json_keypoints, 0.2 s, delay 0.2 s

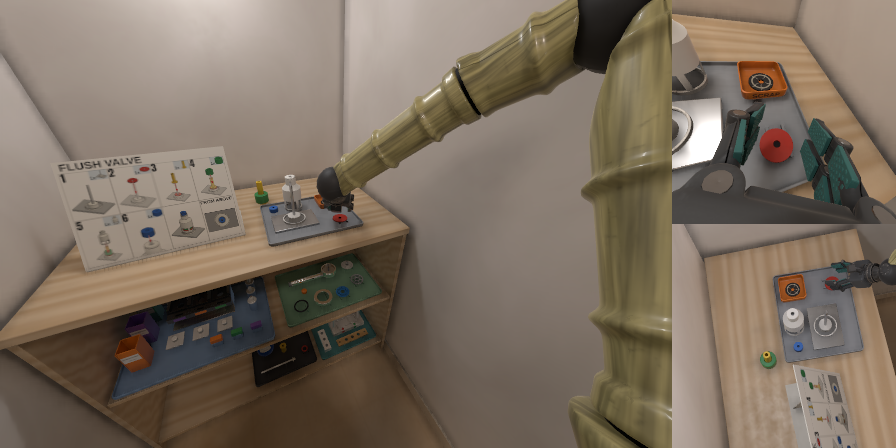R 841 -76 80, 76 -14 -64, -19 -98 0, 59. Base. Camera 138 -8 451, 84 -7 -54, -8 -100 0
{"arm": {"points": [750.1, -59.3, 156.6, 848.4, -37.7, 80.5, 833.9, -114.9, 80.3]}, "base": [0.0, 0.0, 0.000]}

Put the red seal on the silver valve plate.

{"arm": {"points": [748.8, -61.3, 149.8, 847.8, -39.5, 74.6, 833.6, -116.7, 74.4]}, "base": [-0.1, 0.0, 0.000]}
